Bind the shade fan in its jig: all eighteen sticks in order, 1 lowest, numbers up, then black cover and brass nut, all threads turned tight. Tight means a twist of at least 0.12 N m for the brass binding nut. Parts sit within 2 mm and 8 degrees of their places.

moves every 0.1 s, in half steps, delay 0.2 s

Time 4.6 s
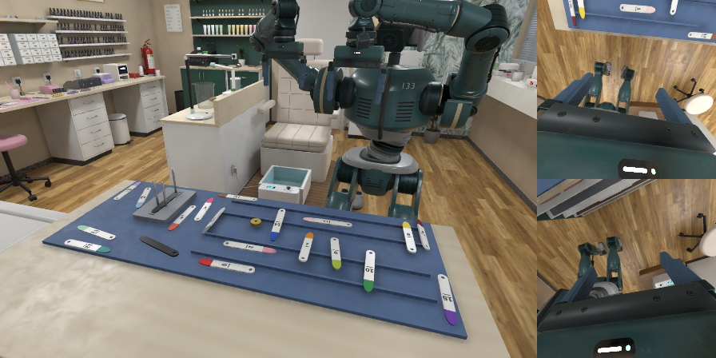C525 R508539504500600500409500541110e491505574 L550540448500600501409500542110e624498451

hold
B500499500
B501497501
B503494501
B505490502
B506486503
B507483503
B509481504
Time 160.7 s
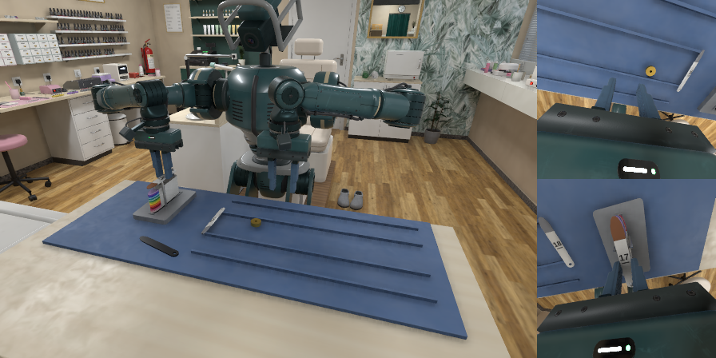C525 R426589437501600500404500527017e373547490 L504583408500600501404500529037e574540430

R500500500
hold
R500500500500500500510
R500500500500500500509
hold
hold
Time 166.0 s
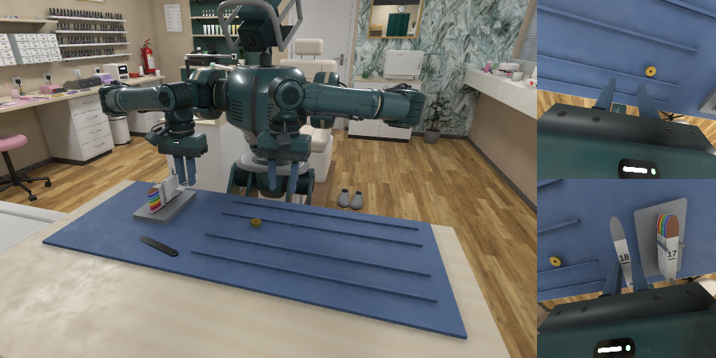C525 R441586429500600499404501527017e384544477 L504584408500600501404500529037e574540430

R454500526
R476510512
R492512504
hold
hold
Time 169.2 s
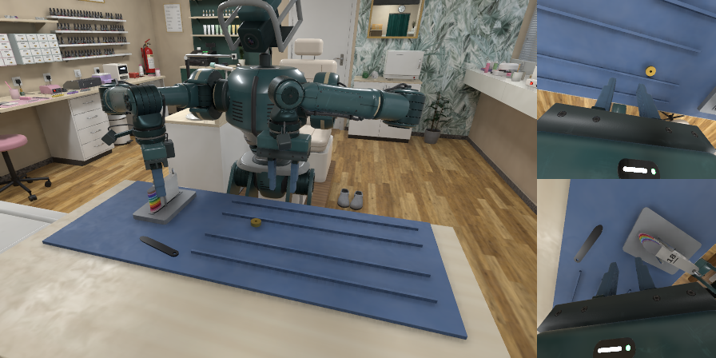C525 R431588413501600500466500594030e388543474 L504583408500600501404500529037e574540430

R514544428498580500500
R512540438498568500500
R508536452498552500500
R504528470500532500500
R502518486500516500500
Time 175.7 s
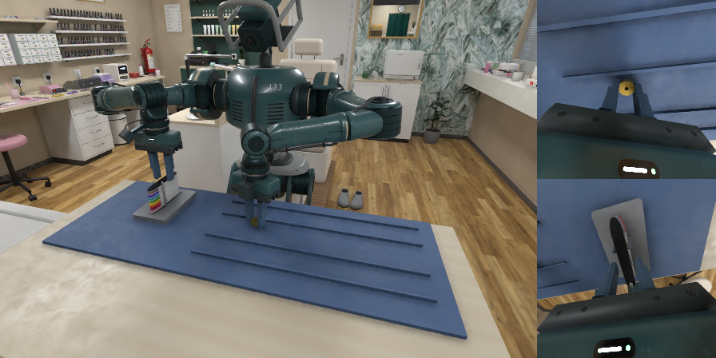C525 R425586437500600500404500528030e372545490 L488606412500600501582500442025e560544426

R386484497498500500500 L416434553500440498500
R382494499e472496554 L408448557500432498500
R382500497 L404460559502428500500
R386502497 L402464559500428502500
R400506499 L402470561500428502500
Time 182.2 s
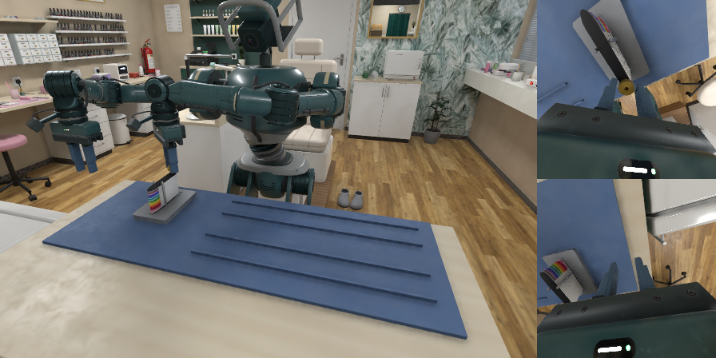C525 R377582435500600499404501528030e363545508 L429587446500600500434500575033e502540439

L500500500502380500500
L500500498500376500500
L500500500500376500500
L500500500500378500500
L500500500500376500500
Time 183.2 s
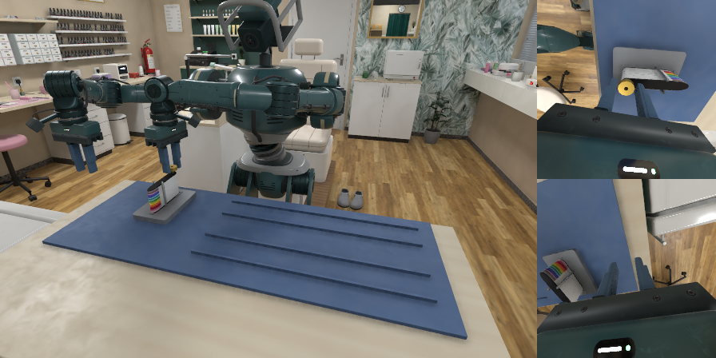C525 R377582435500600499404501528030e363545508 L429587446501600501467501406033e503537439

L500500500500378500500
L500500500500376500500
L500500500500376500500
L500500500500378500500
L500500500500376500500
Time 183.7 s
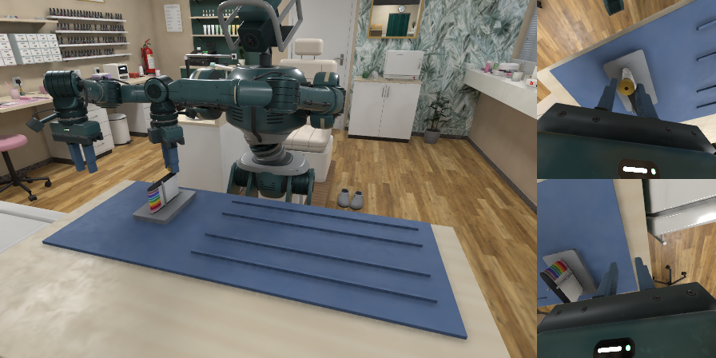C525 R377582435500600499404501528030e363545508 L429587446501600501570500428033e503534439

L500500500500378500500
L500500502500378500500
L500500500500380500500
L500502500500386498500
L500500500500402500500
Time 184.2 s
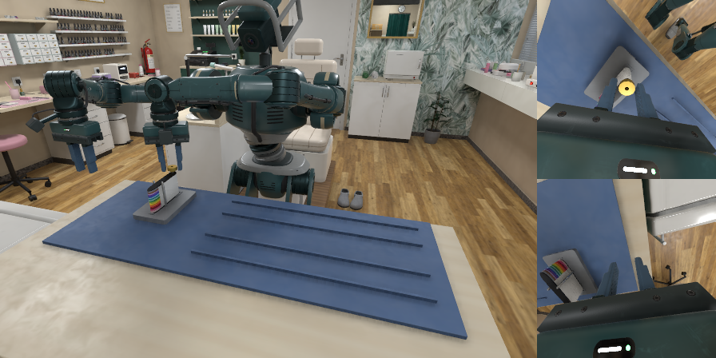C525 R377582435500600499404501528030e363545508 L429587446500600501595500531033e503531440

L500500500500440500500
hold
hold
L500500502500500500500
hold
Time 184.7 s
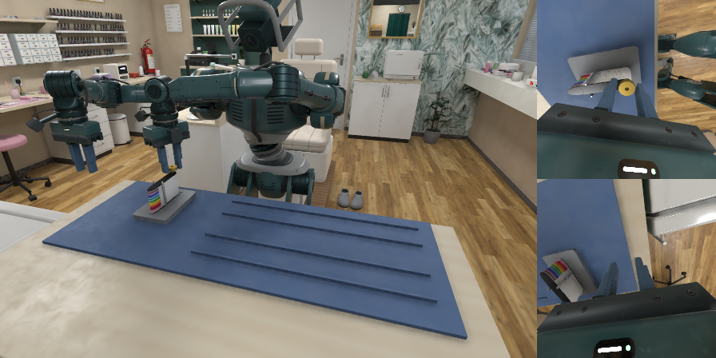C525 R377582435500600499404501528030e363545508 L429587446501600500563499578033e503529441

L500500500
L500500498500502500468
L500500500500512500500
L500500500500526500500
L500500500500552500500
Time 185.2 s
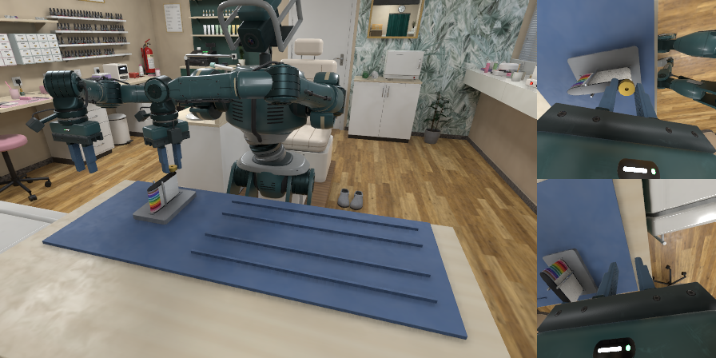C525 R377582435500600499404501528030e363545508 L429587446501600500564499577027e503529441

L500500500500578500500
L500500500500602500500
L500498500500614500500
L500498500500622500500
L500500500500624500500
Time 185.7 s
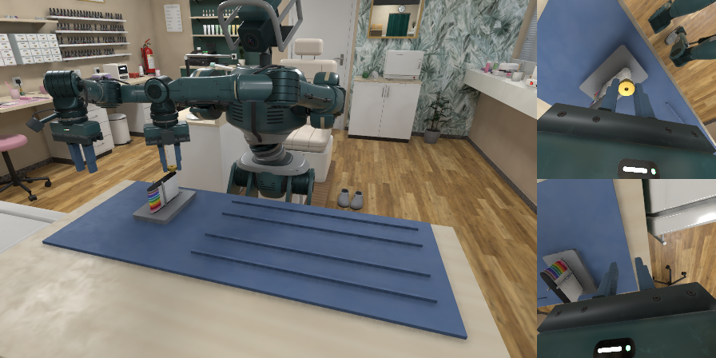C525 R377582435500600499404501528030e363545508 L429588446501600500597499523026e503531440

L500500500500624500500
L500500500500624500500
L500500500500622500500
L500500498500624500500
L500498498500622500500
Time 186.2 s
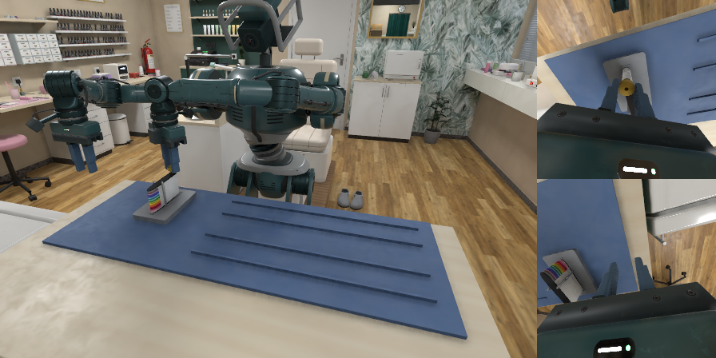C525 R377582435500600499404501528030e363545508 L429588446501600501564500423026e503534440

L500498498500622500500
L500500500500622500500
L500500500500622500500
L500500500500624500500
L500500500500622500500
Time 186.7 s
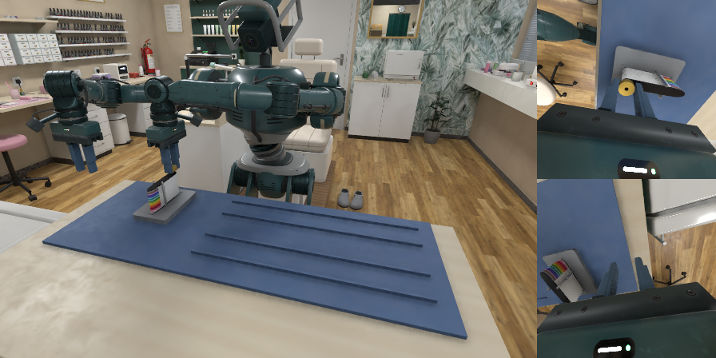C525 R377582435500600499404501528030e363545508 L429588446501600501459501409026e503537439

L500500500500624500500
L500498500500624500500
L500498500500624500500
L500500500500622502500
L500500500500624502500
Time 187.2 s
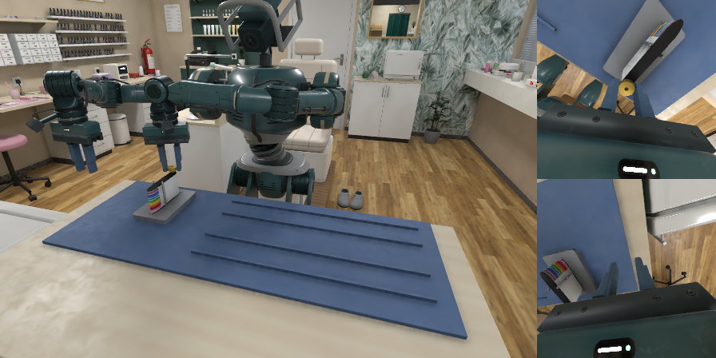C525 R377582435500600499404501528030e363545508 L429588446501600501400501496026e502539439

L500498500500622500500
L498500500500614500500
L500500500500598500500
L500500500498560500500
L500500500500522500500
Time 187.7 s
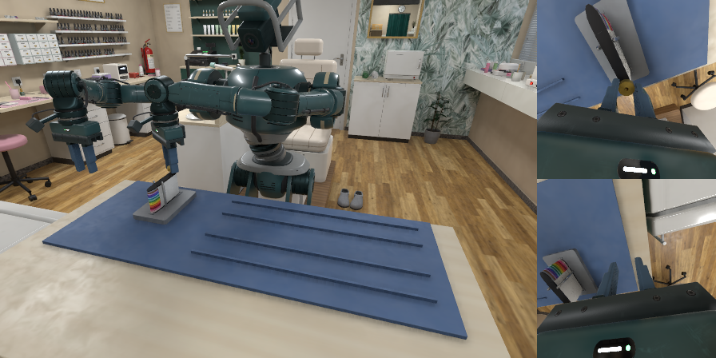C525 R377582435500600499404501528030e363545508 L429588446501600501448500585026e502540439

L500498500500504500500
hold
L500498500500498500510
L500500500500488500506
L500500500500474500500
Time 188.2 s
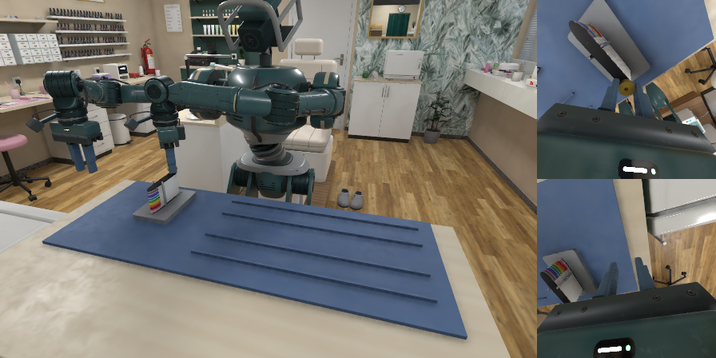C525 R377582435500600499404501528030e363545508 L429588446501600501464499593031e502540438

L500500500500448500500
L500500500500422500500
L500500500500398500500
L500500500500384500500
L500500500500380500500
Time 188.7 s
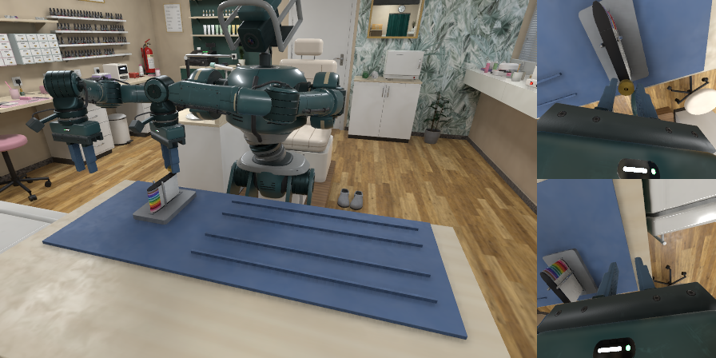C525 R377582435500600499404501528030e363545508 L429588446501600501427500568032e502540439

L500500500500378500500
L500500500500378500500
L500500500500376500500
L500500500500378500500
L500500500500378500500
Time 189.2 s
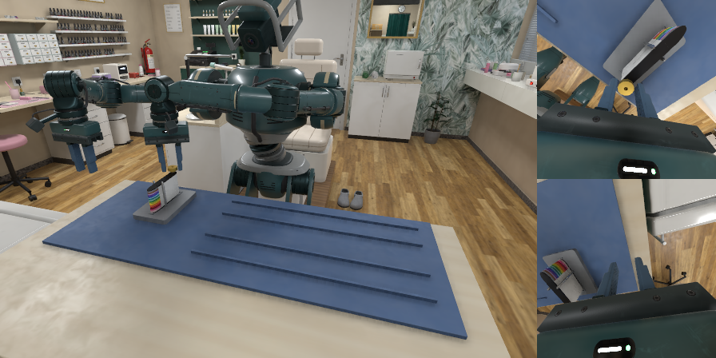C525 R377582435500600499404501528030e363545508 L429588446501600501406501466032e503538439

L500500500500378500500
L500500500500376500500
L500500500500376500500e500498500
L500500500500378500500
L500500500500378500500
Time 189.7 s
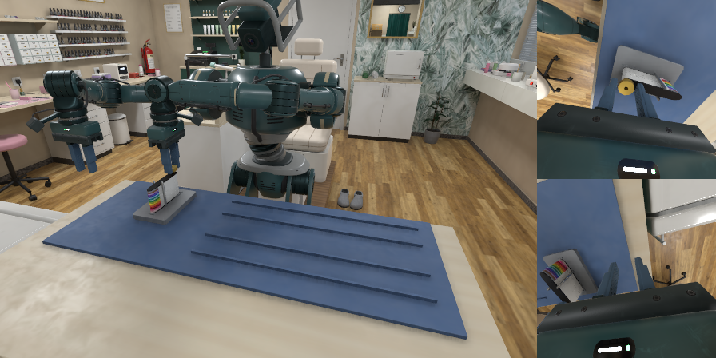C525 R377582435500600499404501528030e363545508 L429588446501600501500500400032e503536439

L500500500500378500500
L500500500500378500500
L500500500500378500500
L500500500500376500500
L500500502500378500500
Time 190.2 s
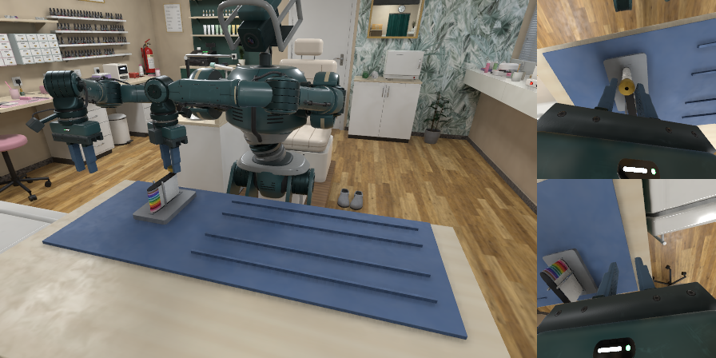C525 R377582435500600499404501528030e363545508 L429588446501600501584500446032e503535439

L500500500500378500500
L500500500500378500500
L500500500500386500500
L500502500500402498500
L500500500500440500500
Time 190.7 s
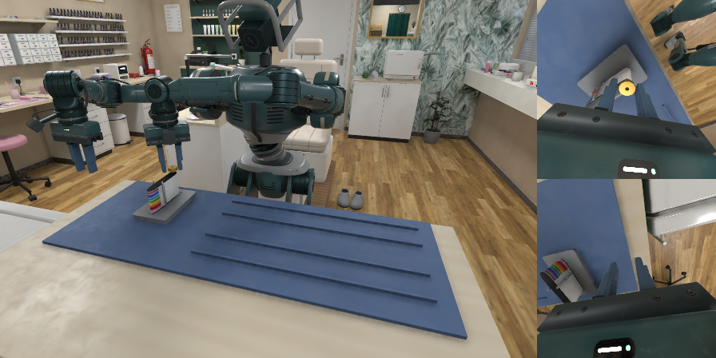C525 R377582435500600499404501528030e363545508 L429587446500600500586500550032e503531440

hold
hold
hold
L500500500500512500468
L500500500500526500500
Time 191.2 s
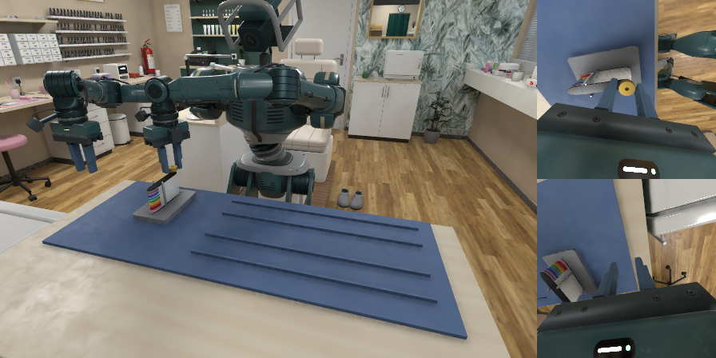C525 R377582435500600499404501528030e363545508 L429588446500600500563500578032e503530441

L502500500500552500500
L500500500500578500500
L500500500500602500500
L500500500500616500500
L500500500500622500500
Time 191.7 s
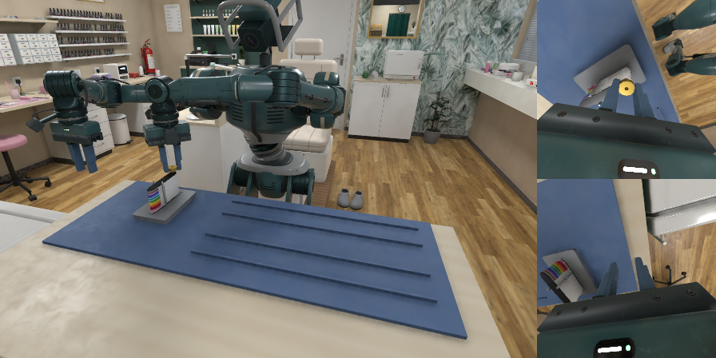C525 R377582435500600499404501528030e363545508 L429588446500600501594499534025e503532440

L500500500500624500500
L500500500500624500500
L500500500500622500500
L500500500500624500500
L500500500500622500500
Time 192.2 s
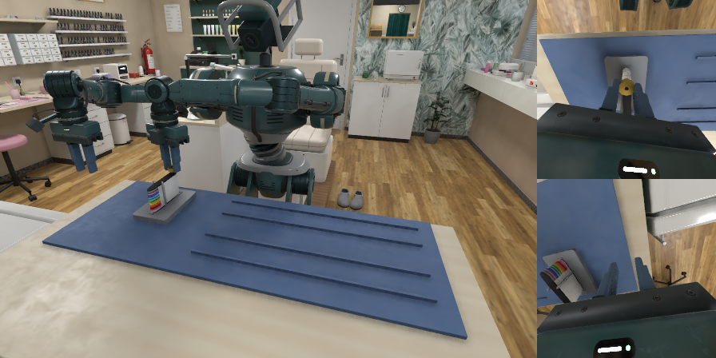C525 R377582435500600499404501528030e363545508 L429588446501600501579500439025e503534439

L500500500500622500500
L500500500500624500500
L500500500500622500500
L500500500500622500500
L500500500500624500500
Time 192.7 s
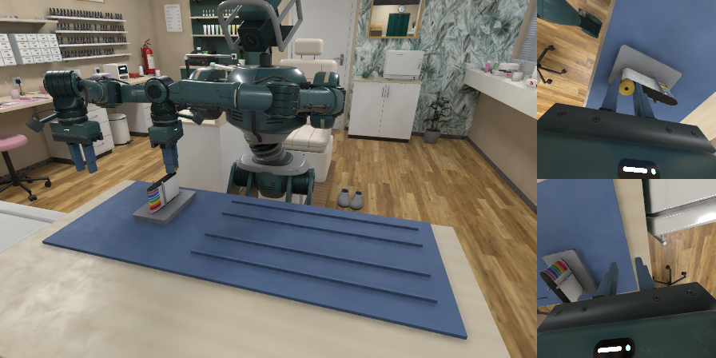C525 R377582435500600499404501528030e363545508 L429588446501600501480501402025e503537439

L500500498500624500500
L500500498500624500500
L500500498500624500500
L500500500500622500500
L500500500500622500500
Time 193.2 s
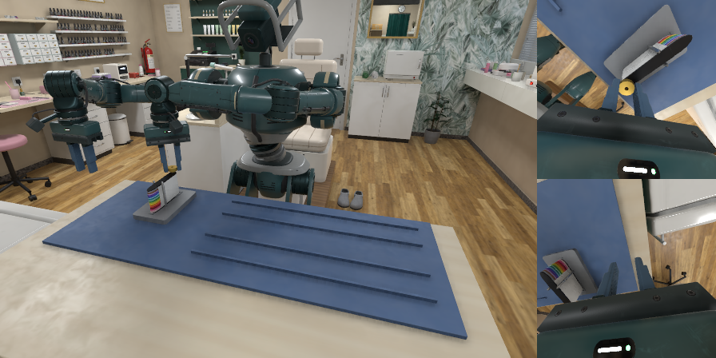C525 R377582436500600499404501528030e363545508 L429588446501600501401501486025e503539439

L500500500500624500500
L500500500500620500500
L500500500500614500500
L500500500500598500500
L500500500500560500500
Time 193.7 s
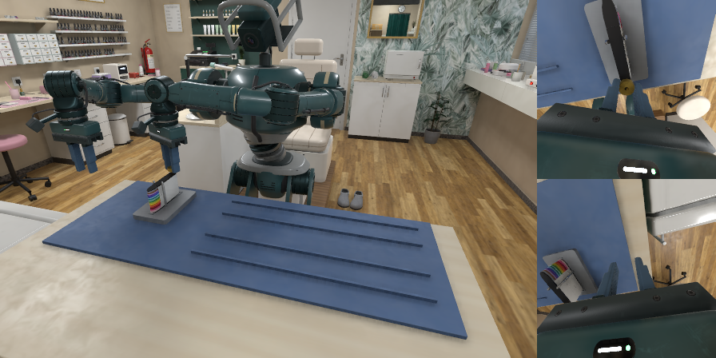C525 R377582435500600499404501528030e363545508 L429588446501600501433500574025e502540438

L500500500500524500500
hold
hold
L500500500500488500510
L500500500500472500508
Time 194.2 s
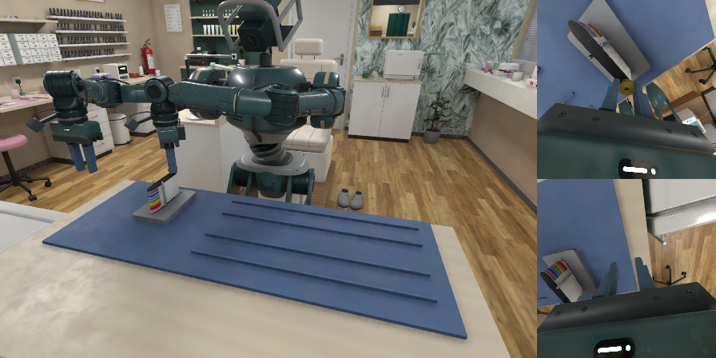C525 R377582435500600499404501528030e363545508 L429588446501600501465500594025e502541438

L500500498500446500500
L500500498500422500500
L500500500500400500500
L500500500500386500500
L500500500500378500500
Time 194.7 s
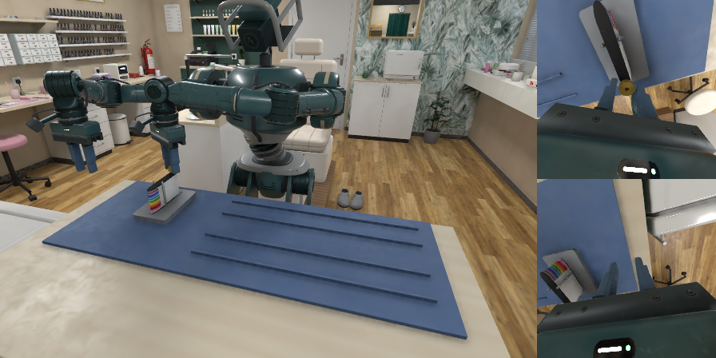C525 R377582435500600499404501528030e363545508 L429588446501600501427500569033e502540438

L500500500500376500500
L500500500500378500500
L500500500500376500500
L500500500500376500500
L500500500500376500500
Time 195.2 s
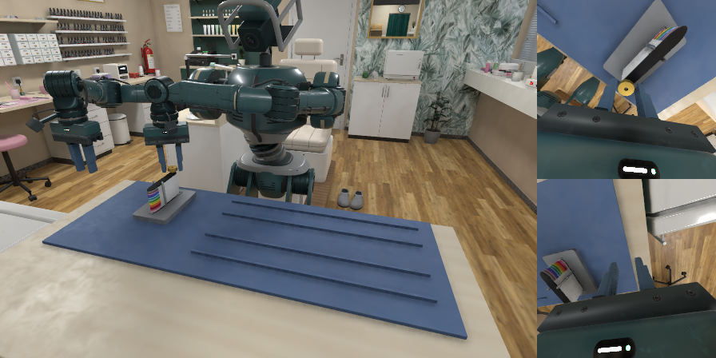C525 R377582435500600499404501528030e363545508 L429588446501600501410501456033e503538439

L500500500500378500500
L500500502500378500500
L500500502500378500500
L500500500500378500500
L500500498500378500500e500498500
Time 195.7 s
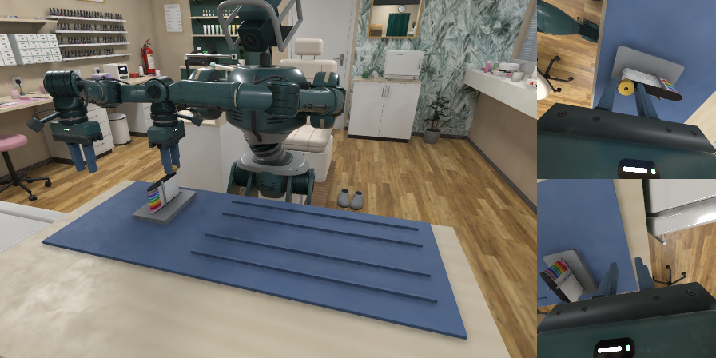C525 R377582435500600499404501528030e363545508 L429588446501600501489501401033e503537439

L500500500500378500500
L500500500500376500500
L500500500500376498500
L500500500500376498500
L500500500500378500500
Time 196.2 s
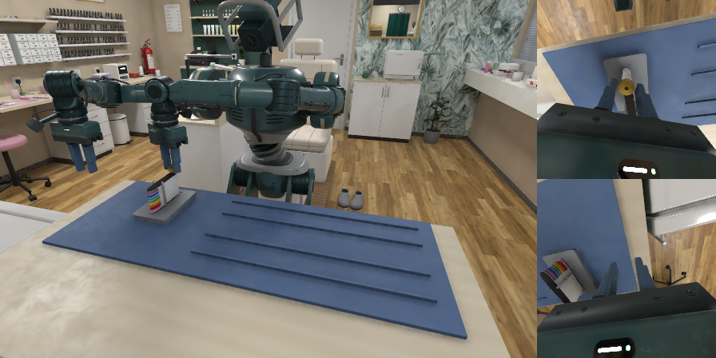C525 R377582435500600499404501528030e363545508 L429588446500600501584500446033e503535439

L500500500500376500500
L502500500500378500500
L500500502500388500500
L500500500500402500500
L500500500500440500500
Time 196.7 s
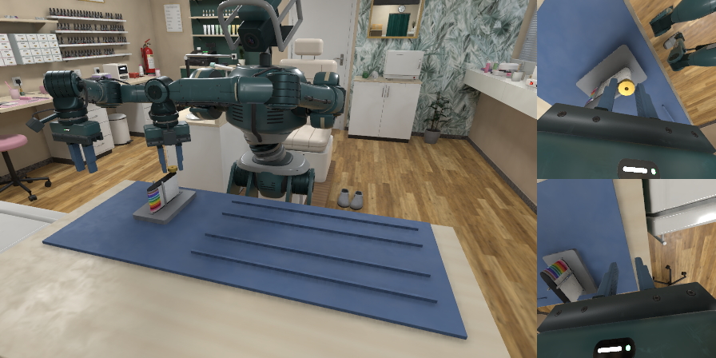C525 R377582435500600499404501528030e363545508 L429588446500600501587499550033e503532440

L500500500500476500500
hold
hold
L500500500500512500468
L500500500500528500500
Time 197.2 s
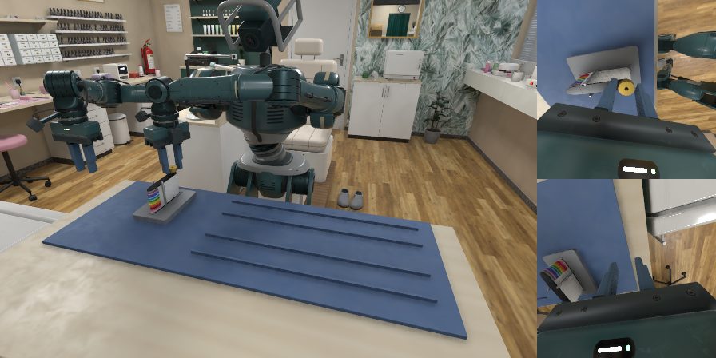C525 R377582435500600499404501528030e363545508 L429588446500600501563499578033e503530440

L500500500500554500500
L500500500500578500500
L500500500500602500500
L500500500500616500500
L500500500500622500500
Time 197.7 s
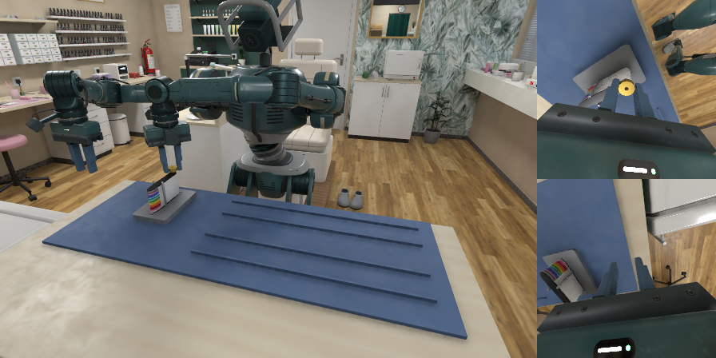C525 R377582435500600499404501528030e363545508 L429588446501600501594499533026e503532440

L500500500500622500500
L500500500500624500500
L500500500500624500500
L500500500500624500500
L500500500500624500500
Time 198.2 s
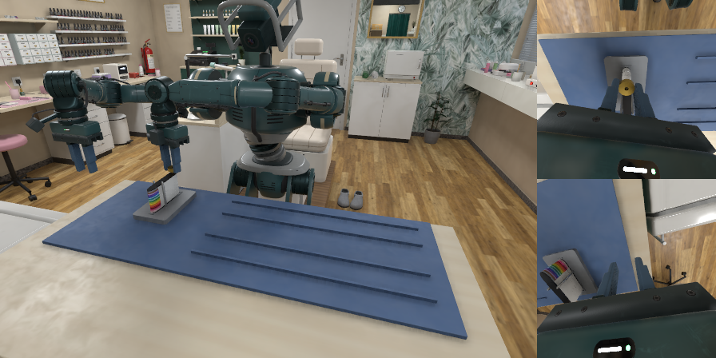C525 R377582435500600499404501528030e363545508 L429588446501600501579500439026e503535439

L500500500500622500500
L500500500500622500500
L500500500500624500500
L500500500500624500500
L500500500500624500500
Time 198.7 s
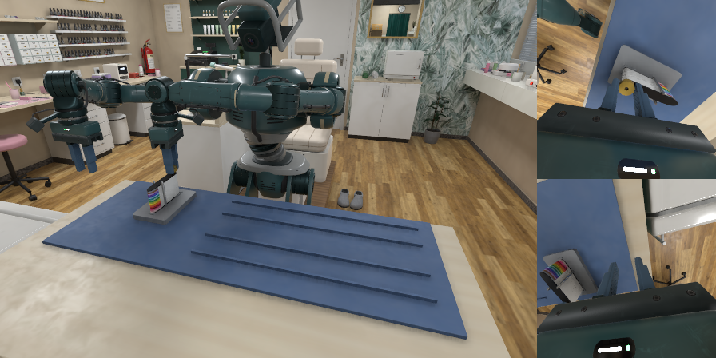C525 R377582435500600499404501528030e363545508 L429588446501600500480501402026e503537439

L500500500500624500500
L500498498500622500500
L500498498500622500500
L500500500500622500500
L500500500500622500500
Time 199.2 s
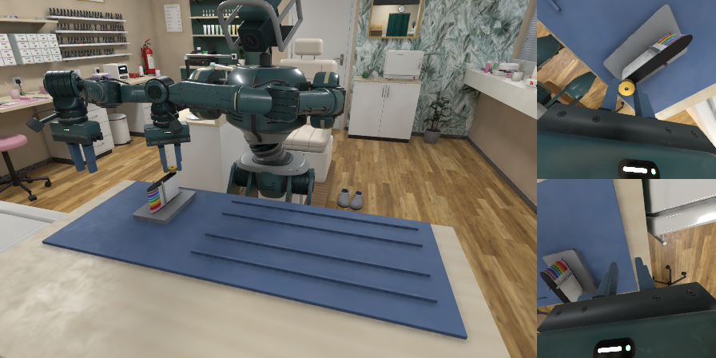C525 R377582435500600499404501528030e363545508 L429588446501600501401501486026e503539438

L500500500498624500500
L500500500500622500500
L500500500500614500500
L500500500500598500500
L500500500498560500500
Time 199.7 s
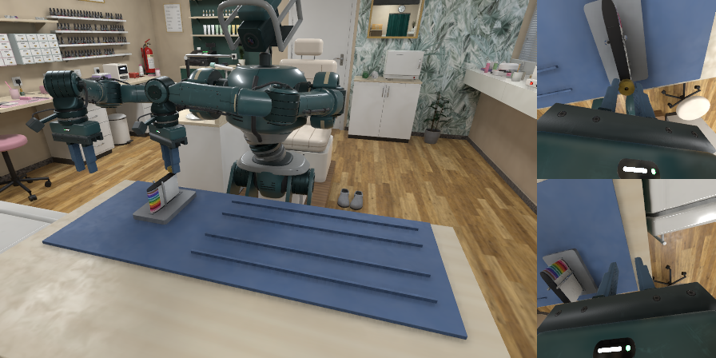C525 R377582435500600499404501528030e363545508 L429588446501600501441500581026e503541438

hold
L500498500500504500500
hold
hold
hold
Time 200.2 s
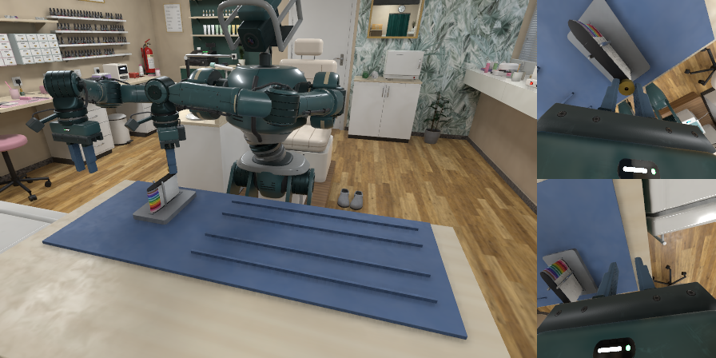C525 R377582435500600499404501528030e363545508 L429588446501600501464499593026e503541438

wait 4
L500498500500490500510
L500498500500474500506
L500498500498446500500
L500500500500422500500
L500500500500400500500
L500502500500384500500
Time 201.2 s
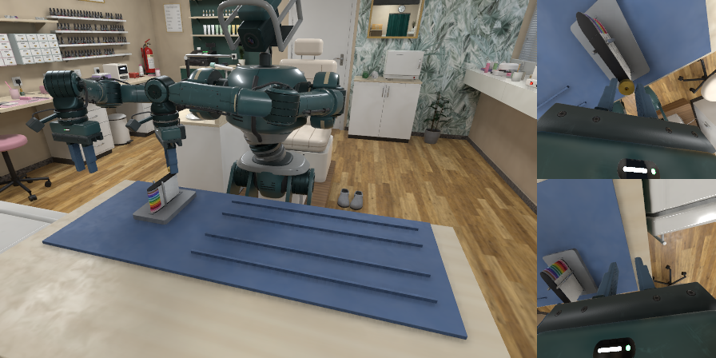C525 R377582435500600499404501528030e363545508 L429588446500600500440500580032e503540438

L500502500500378500500
L500500500500378500500
L500500500500376500500
L500500500500376500500
L500500500500378500500
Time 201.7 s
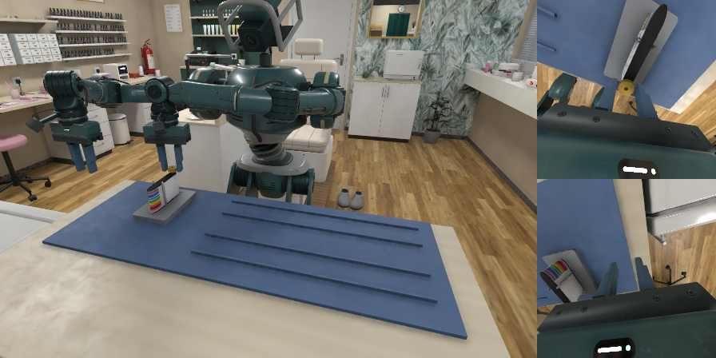C525 R377582435500600499404501528030e363545508 L429588446501600500400501500032e503539439

L500500500500378500500
L500500500500376500500
L500500500500378500500
L500500500500376500500
L500500500500376500500
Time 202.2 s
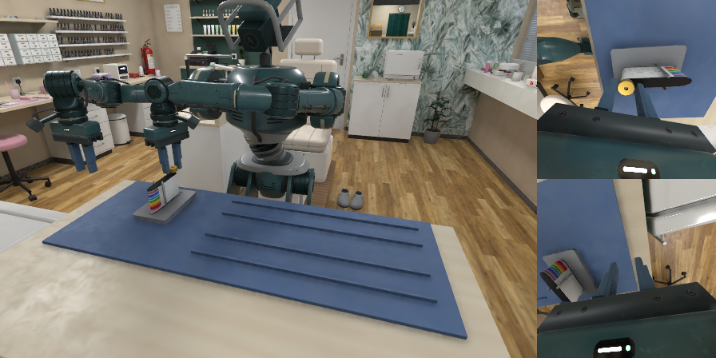C525 R377582435500600499404501528030e363545508 L429588446501600500456501410032e503537439

L500500500500378502500e502498498
L500500500500376500500
L502500500500376500500
L500500500500378500500
L500500500500376500500
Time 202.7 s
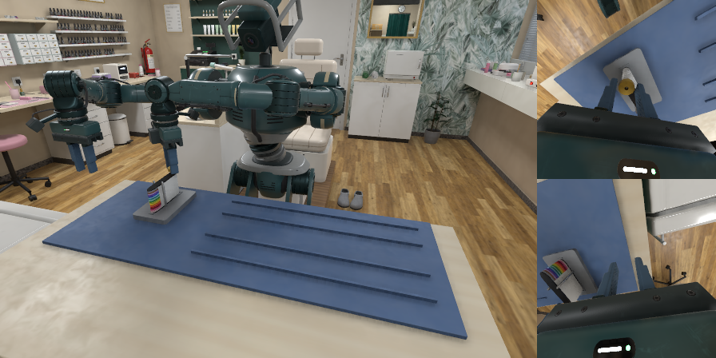C525 R377582435500600499404501528030e363545508 L429588446501600501562500421032e503536439

L500500500500376500500
L500500502500376500500
L500500500500378498500
L500500500500388498500
L500500500500402500500
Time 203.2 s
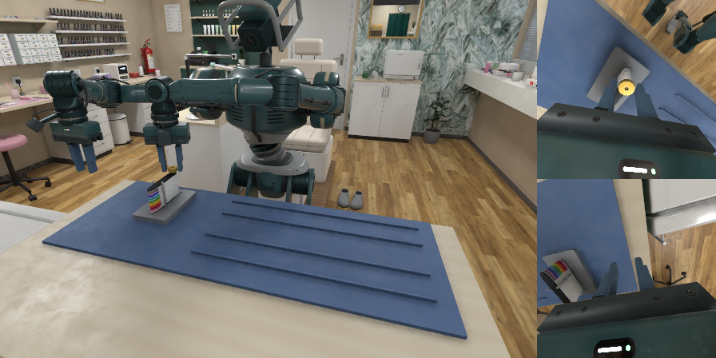C525 R377582435500600499404501528030e363545508 L429588446500600501598500521032e503533439

L500500500500440500500
hold
L500500500
hold
L500500500500502500468
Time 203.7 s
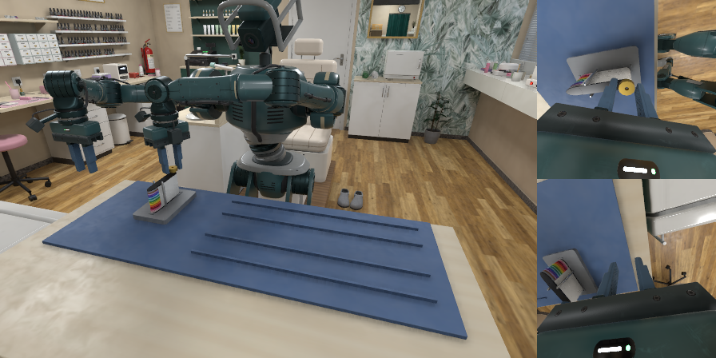C525 R377582435500600499404501528030e363545508 L429588446501600501563499578032e503530440

L500500500500510500500
L500500500500526500500
L500500500500552500500
L500500500500578500500
L502500500500602500500
L502500500500616500500
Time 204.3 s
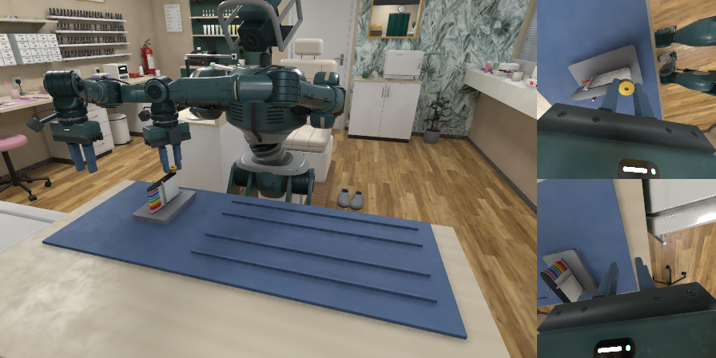C525 R377582435500600499404501528030e363545508 L429588446501600501581499558025e503532440

L500500500500622500500
L500500500500622500500
L500500500500622500500
L500500500500622500500
L500500500500624500500
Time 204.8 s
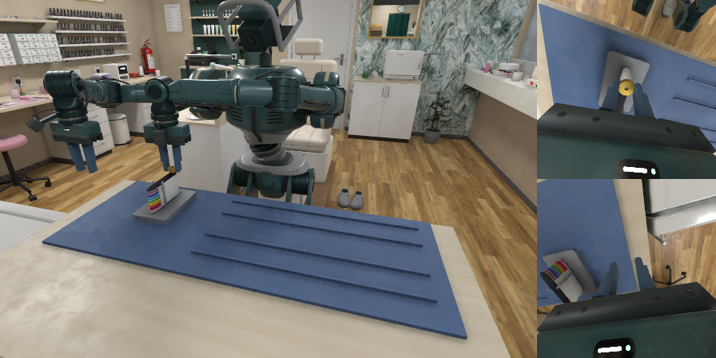C525 R377582435500600499404501528030e363545508 L429588446501600500595499468025e503534439

L500500500500624500500
L500500500500622500500
L500500500500622500500
L502500500500622500500
L502500500500624500500
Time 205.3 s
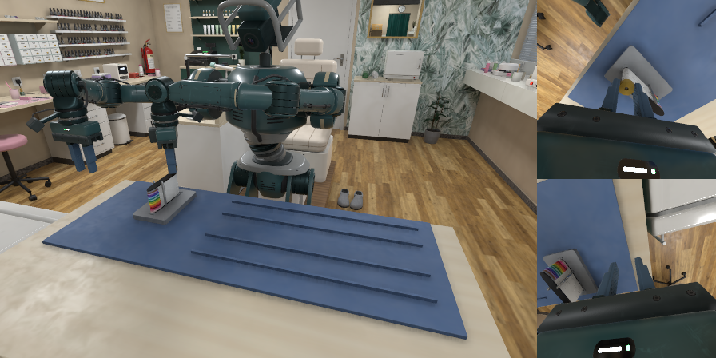C525 R377582435500600499404501528030e363545508 L429588446501600500513500401025e503537439

L500500500500624498500
L500500500500618498500
L500500500500598500500
L502498498500576500500
L500498498500564500500
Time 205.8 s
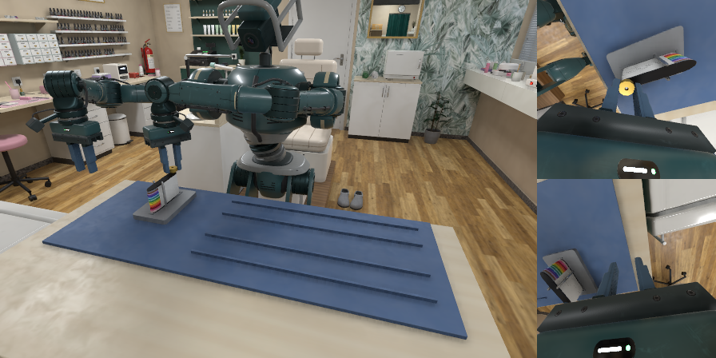C525 R377582435500600499404501528030e363545508 L429588446501600501413501451025e503539438

L500500500500560498500
L500500500498562500500
L500500500498562500500
L502500500500560500500
L500498500500560500500
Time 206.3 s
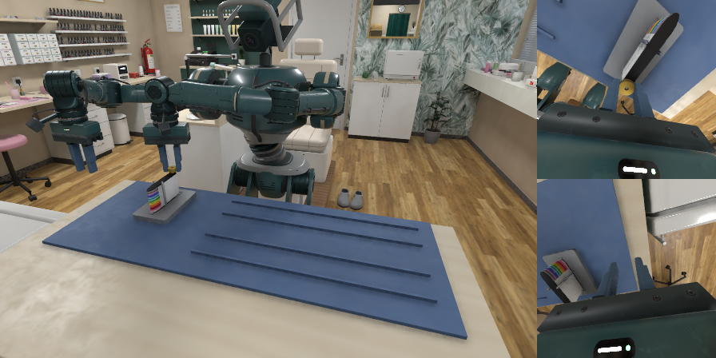C525 R377582435500600499404501528030e363545508 L429588446501600501400501501025e503539438

L500498500500562500500
L500498500500560498500
L500500500500560500500
L500500500500560500500
L500500500500500500500
